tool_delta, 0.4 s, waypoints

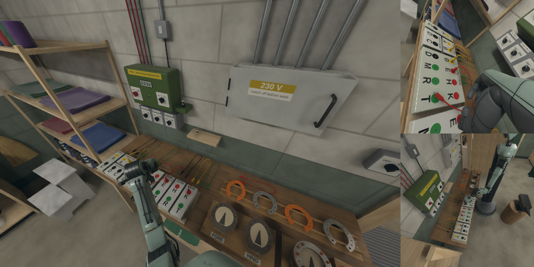R -280 690 472, 21 97 7, -34 0 94, 11, tips 22 35 129, 23 77 131, 8 52 89, -13 49 80. Base. Head -62 38. Camera 839, 0 62 79, 100 0 0

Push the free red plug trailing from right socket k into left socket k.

R537516539500524501501t500500500i500500500m500500500r500500500 B500500500
